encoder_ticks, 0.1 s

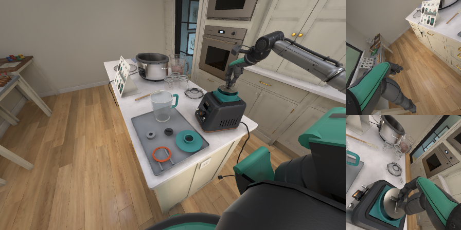R joints 104 99 -89 97 77 -69 20, 418 -581 275, 0 0 -100, 93 -36 0, 6, tips 16 35 124, 24 54 125, 8 57 126, -10 43 56, -22 42 51. L joints 31 78 8 113 79 -96 20, 411 405 375, 0 0 -100, -100 0 0, 96, tips 15 12 123, 21 -106 124, 4 -106 125, -13 -107 122, -28 -104 102. Torso joints 383. Base. Head -30 40. Camera 82 -43 536, 65 -38 -65, -50 -87 1
3234,3175,1037,3150,2928,1257,2272,6,16,35,124,24,54,125,8,57,126,-10,43,56,-22,42,51,2401,2936,2142,3329,2951,961,2281,96,15,12,123,21,-106,124,4,-106,125,-13,-107,122,-28,-104,102,383,0,0,2048,1707,2503

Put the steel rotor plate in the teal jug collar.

3239,3178,1028,3155,2924,1262,2276,0,16,54,117,22,46,121,6,44,119,-10,43,56,-22,42,51,2399,2935,2145,3329,2951,961,2280,96,15,12,123,21,-106,124,4,-106,125,-13,-107,122,-28,-104,102,383,0,0,2048,1707,2503
